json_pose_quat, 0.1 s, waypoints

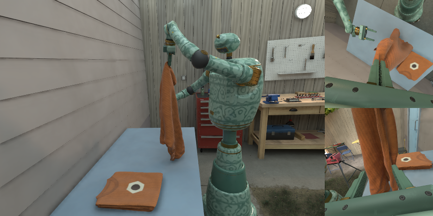R 440 -187 328, 8 98 -18, 100 -8 0, 61. L 436 -3 716, 6 -33 -94, 5 94 -33, 3. Base. Camera 638 1143 723, -11 -96 -25, -99 13 -7
{"right": {"position": [0.440, -0.187, 0.328], "rotation": [0.435, -0.565, -0.520, -0.471], "gripper": 0.061}, "left": {"position": [0.436, -0.003, 0.716], "rotation": [0.032, 0.020, 0.985, -0.167], "gripper": 0.003}, "base": [0.000, 0.000, 0.000]}

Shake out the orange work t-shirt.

{"right": {"position": [0.440, -0.188, 0.328], "rotation": [0.435, -0.567, -0.520, -0.468]}, "left": {"position": [0.433, -0.009, 0.717], "rotation": [0.032, 0.029, 0.985, -0.168], "gripper": 0.000}, "base": [0.003, -0.004, 0.020]}
